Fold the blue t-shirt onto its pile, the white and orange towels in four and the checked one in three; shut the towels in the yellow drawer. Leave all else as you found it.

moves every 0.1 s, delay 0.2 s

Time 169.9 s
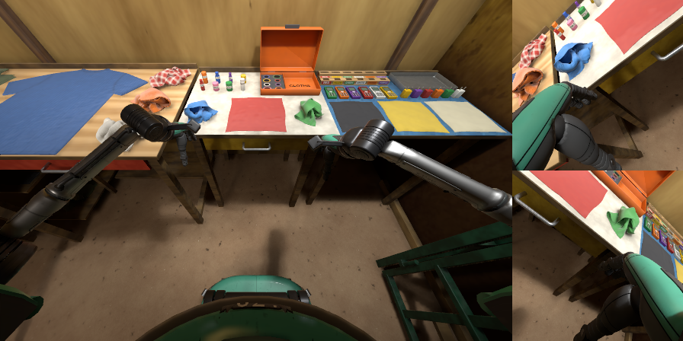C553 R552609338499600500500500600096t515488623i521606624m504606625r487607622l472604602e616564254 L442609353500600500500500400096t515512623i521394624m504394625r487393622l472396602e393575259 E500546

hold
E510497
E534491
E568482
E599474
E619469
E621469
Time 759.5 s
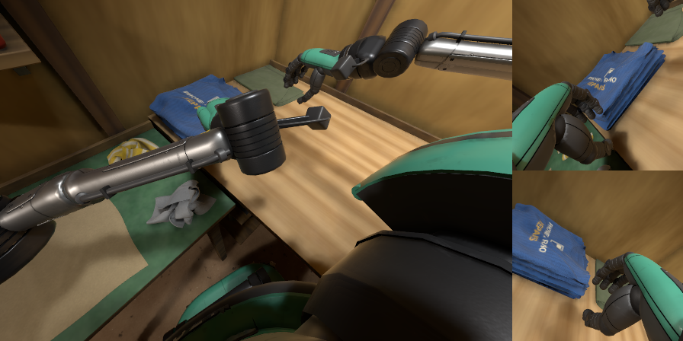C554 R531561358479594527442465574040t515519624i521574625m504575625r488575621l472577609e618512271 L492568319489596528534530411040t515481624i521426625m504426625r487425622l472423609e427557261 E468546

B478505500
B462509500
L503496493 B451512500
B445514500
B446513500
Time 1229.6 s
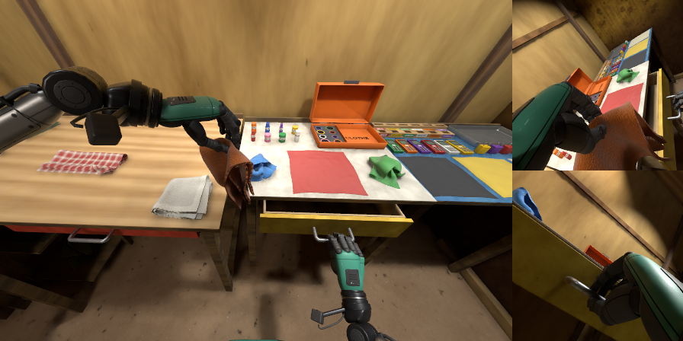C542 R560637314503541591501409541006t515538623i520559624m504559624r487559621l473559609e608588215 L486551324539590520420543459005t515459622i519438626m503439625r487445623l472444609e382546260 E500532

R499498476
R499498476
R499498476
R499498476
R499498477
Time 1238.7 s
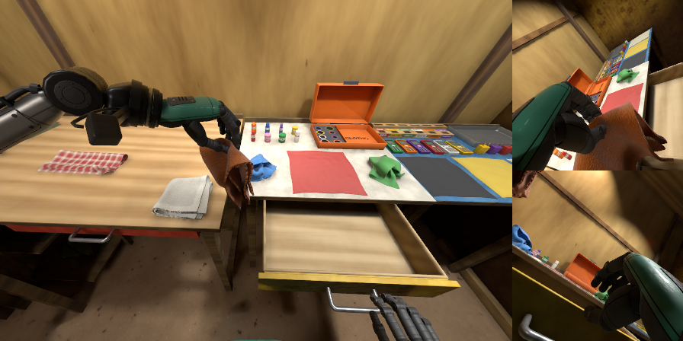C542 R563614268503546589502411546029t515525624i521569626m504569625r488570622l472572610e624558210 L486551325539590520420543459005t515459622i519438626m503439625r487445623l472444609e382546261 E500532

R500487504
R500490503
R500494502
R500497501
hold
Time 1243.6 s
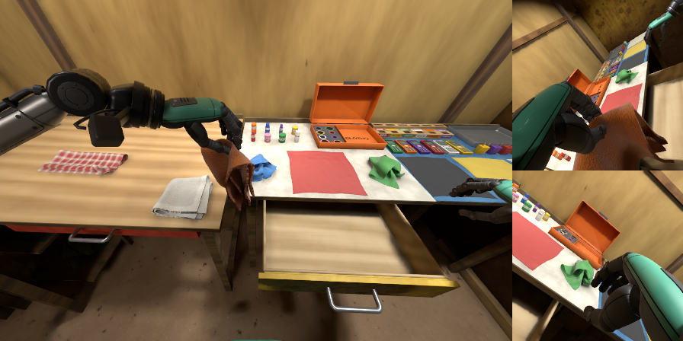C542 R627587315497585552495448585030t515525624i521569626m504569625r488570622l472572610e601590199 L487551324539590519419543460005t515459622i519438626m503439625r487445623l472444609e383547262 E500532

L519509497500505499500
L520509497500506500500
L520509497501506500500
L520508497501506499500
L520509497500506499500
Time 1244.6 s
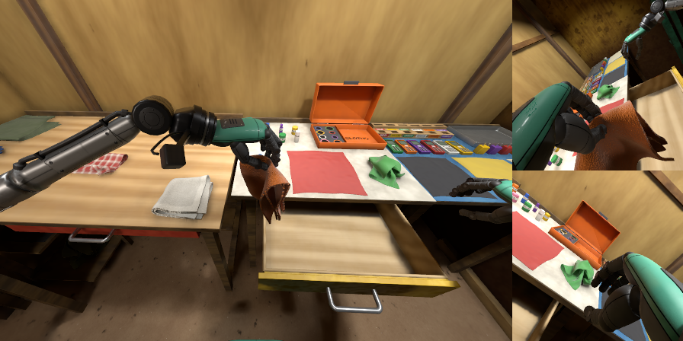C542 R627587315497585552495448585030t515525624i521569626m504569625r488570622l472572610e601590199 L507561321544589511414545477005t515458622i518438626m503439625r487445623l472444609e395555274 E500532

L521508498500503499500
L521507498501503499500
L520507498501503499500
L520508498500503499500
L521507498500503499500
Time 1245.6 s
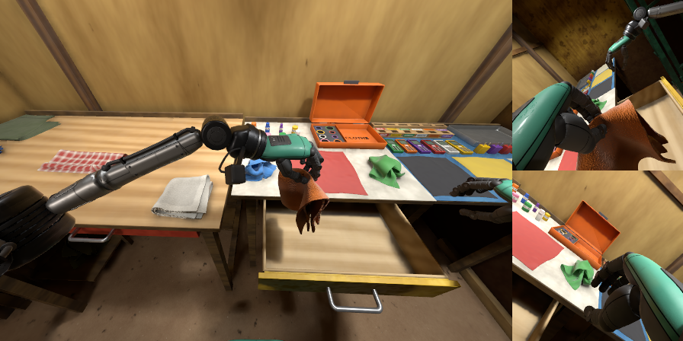C542 R627587315497585552495448585030t515525624i521569626m504569625r488570622l472572610e601589199 L530569319547588506413548490004t516458622i518438626m503440625r487445623l472444609e411561284 E500532

L521508499500503499500
L521508499501503499500
L520508499501503499500e517502505
L519508499500502499500
L520509498500502498500
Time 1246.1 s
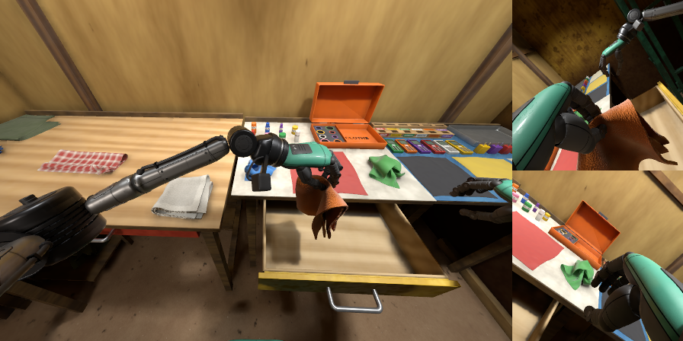C542 R627587315497585552495448585030t515525624i521569626m504569625r488570622l472572610e601589199 L541574319549587503413549495004t516458622i518438626m503440625r487445623l472444609e421564287 E500532

L520510498
L520509499500501499500
L519509500500502499500
L519510499500502498500
L520510499
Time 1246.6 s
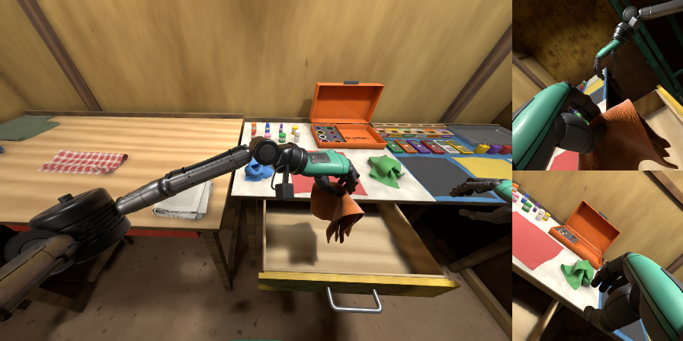C542 R627587315497585552495448585030t515525624i521569626m504569625r488570622l472572610e601590199 L552579318551586501414551498004t516458622i518438626m503440625r487445623l472444609e430567289 E500532

L520510499500501499500
L520509499501502498500
L519509499501502498500
L519509499
L519510499500501499500i502522491e519502499
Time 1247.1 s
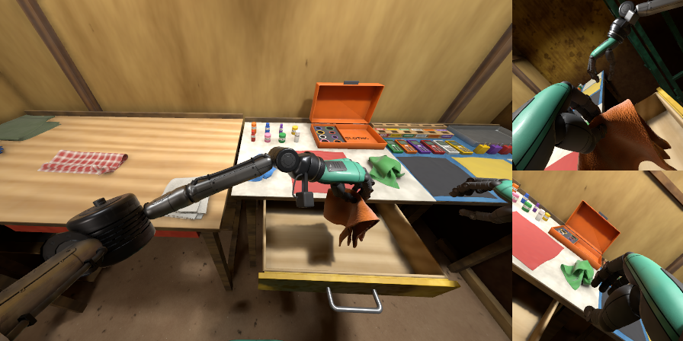C542 R627587315497585552495448585030t515525624i521569626m504569625r488570622l472572610e601590199 L563585318553585499415553501004t516458622i518438626m503440625r487445623l472444609e440570289 E500532

L519511499500501498500e519503498
L519511500500501498500m501511495
L519512499l500501500
L519511499500500499500e518501498
L518512499500500498500e516497499
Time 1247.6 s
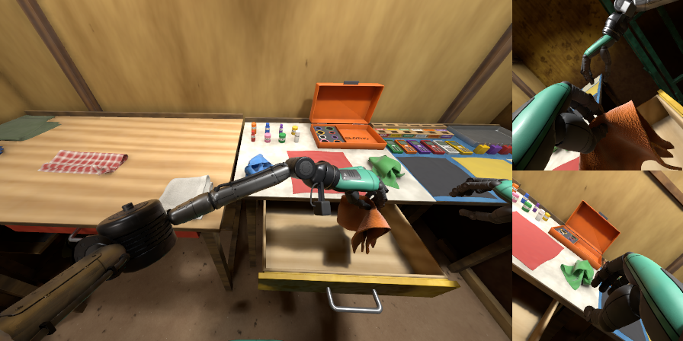C542 R627587315497585552495448585030t515525624i521569626m504569625r488570622l472572610e601590199 L573591317555583498417555503004t518458622i523439626m503440625r487445623l472444609e451572288 E500532

L518512499e516496499
L516510499500500498500e515496498
L514509499e514497498
L510506500e510497499
L507504500501499499500e507498500
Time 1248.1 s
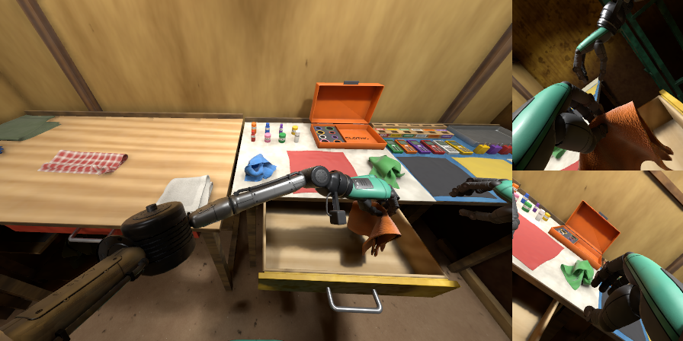C542 R627587315497585552495448585030t515525624i521569626m504569625r488570622l472572610e601590199 L583597317557582497418557503004t518458622i524439626m503440625r487445623l472445609e460572286 E500532

L503502500
L501500499500500500500
hold
hold
hold
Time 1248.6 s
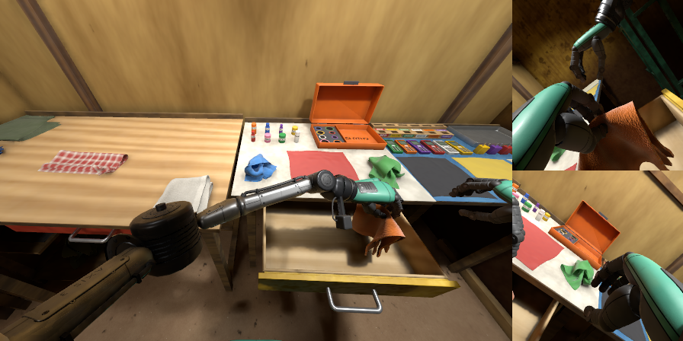C542 R627587315497585552495448585030t515525624i521569626m504569625r488570622l472572610e601590199 L587600317558581498419558503004t518458622i524439626m503440625r487445623l472445609e463571286 E500532

hold
hold
hold
hold
hold
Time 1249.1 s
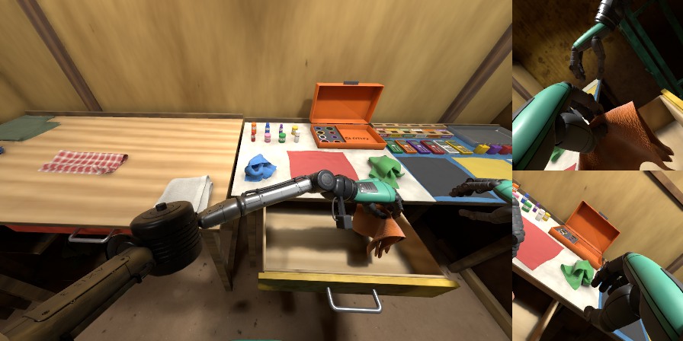C542 R627587315497585552495448585030t515525624i521569626m504569625r488570622l472572610e601590199 L587600317558582498419558503004t518458622i524439626m503440625r487445623l472445609e463571286 E500532

hold
hold
hold
hold
hold
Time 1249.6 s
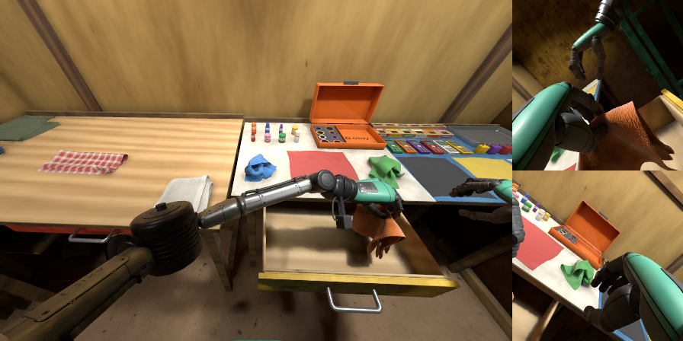C542 R627587315497585552495448585030t515525624i521569626m504569625r488570622l472572610e601590199 L587599317558582498419558503004t518458622i524439626m503440625r487445623l472445609e463571286 E500532

hold
hold
hold
hold
hold
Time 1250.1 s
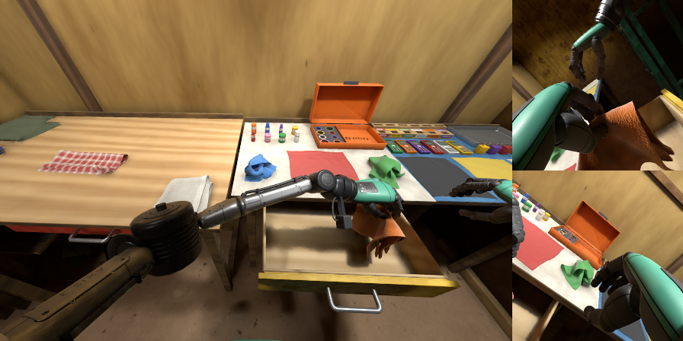C542 R627587315497585552495448585030t515525624i521569626m504569625r488570622l472572610e601590199 L587600317558582498419558503004t518458622i524439626m503440625r487445623l472445609e463571286 E500532

hold
hold
hold
L499501500
L499502500500500499500e499500501
L499505500e499500501
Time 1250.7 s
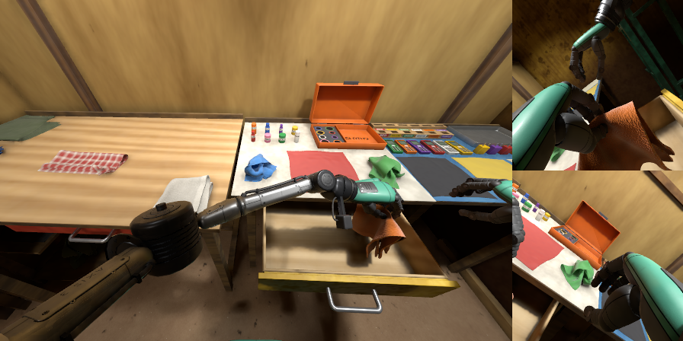C542 R627587315497585552495448585030t515525624i521569626m504569625r488570622l472572610e601590199 L587600317558582498419558503004t518458622i524439626m503440625r487445623l472445609e463571286 E500532

L499507500500500499500e499502500
L498508500e499504498
L497509500500500499500e498505498
L496508500500500498500e498504498
L496509500e497505498
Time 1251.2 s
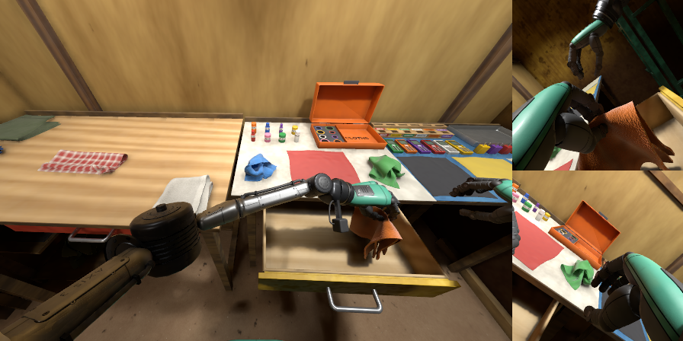C542 R627587315497585552495448585030t515525624i521569626m504569625r488570622l472572610e601590199 L586603317559581498419559503004t518458622i524439626m503440625r487445623l472445609e463571286 E500532

L495508500500500499500e497505498
L495509500500500499500e496505498
L494507500500500498500e495504499
L493507500e494504499
L493506500500500499500e494504499
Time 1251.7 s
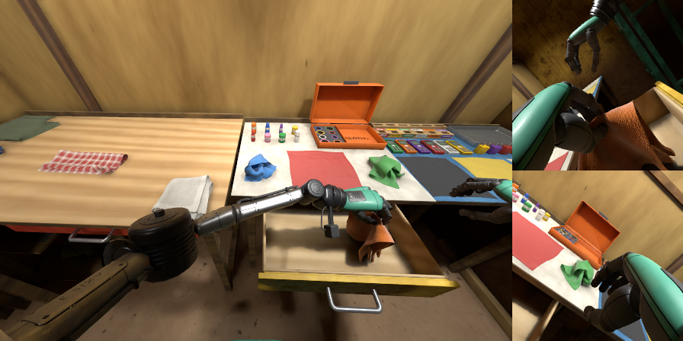C542 R627587315497585552495448585030t515525624i521569626m504569625r488570622l472572610e601590199 L584608317561579497421561503004t518458622i524439626m503439625r487445623l472445609e461574285 E500532

L493506500500500499500e494504499
L492507500e493505498
L492507500500500499500e493506498
L491506500
L491506500500500499500
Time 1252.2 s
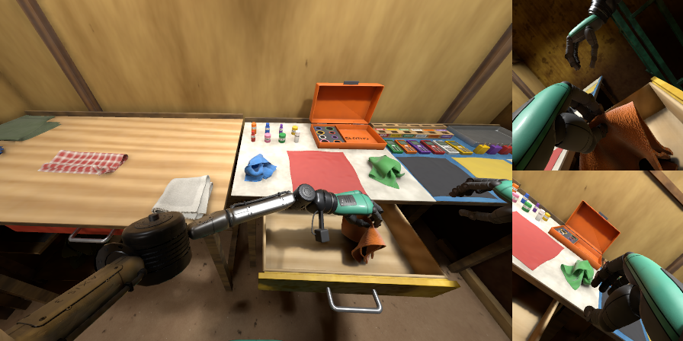C542 R627587315497585552495448585030t515525624i521569626m504569625r488570622l472572610e601590199 L580612317562578498422562503004t518458622i524439626m503439625r487445623l472445609e458576284 E500532

L492505500
L492506500500501499500
L491506500
L491506500500500499500
L492505500
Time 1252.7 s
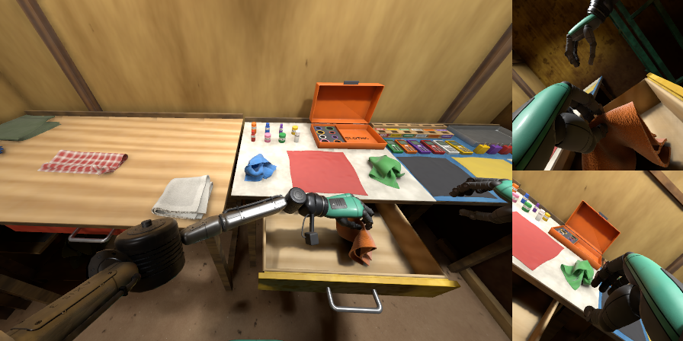C542 R627587315497585552495448585030t515525624i521569626m504569625r488570622l472572610e601590199 L575615317564577497423564503004t518458622i524439626m503439625r487445623l472445609e454579283 E500532

L493505501
L495504500
L497502500
hold
L499500500
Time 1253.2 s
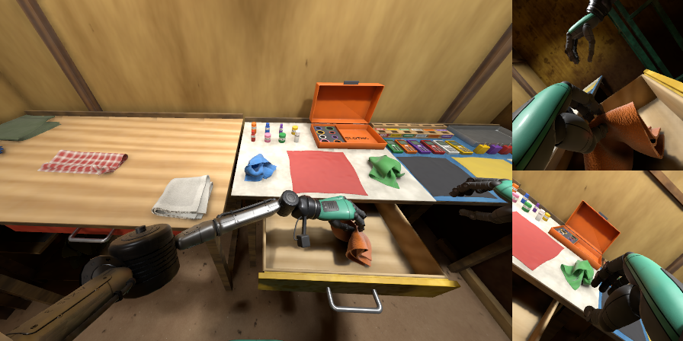C542 R627587315497585552495448585030t515525624i521569626m504569625r488570622l472572610e601590199 L572617317564577497423564503004t518458622i524439626m503439625r487445623l472445609e451582281 E500532

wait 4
L499500500
L498501500
L496503500
L494505500
L492506500
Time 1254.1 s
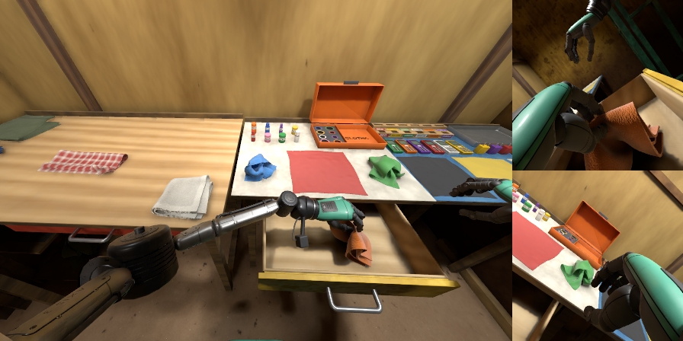C542 R627587315497585552495448585030t515525624i521569626m504569625r488570622l472572610e601590199 L571618317564577497423564503004t518458622i524439626m503439625r487445623l472445609e451582281 E500532

L491506500
L491506500
L491506500500500501500
L492506500
L492506500
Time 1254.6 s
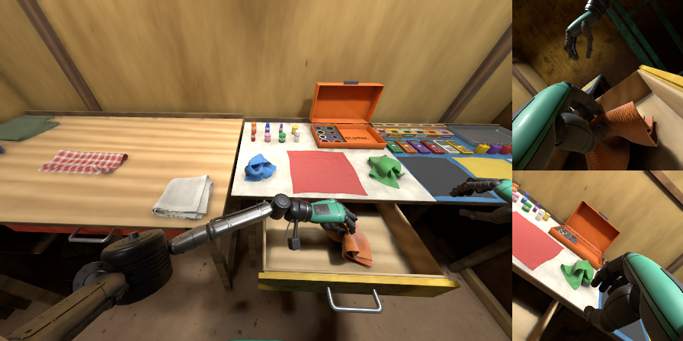C542 R627587315497585552495448585030t515525624i521569626m504569625r488570622l472572610e601590199 L567621317564577498423564503004t518458622i524439626m503439625r487445623l472445609e448584280 E500532

L491507500
L491507500
L492507500499500501500e494498501
L492506500500500502500e494497502
L491506501e494499500
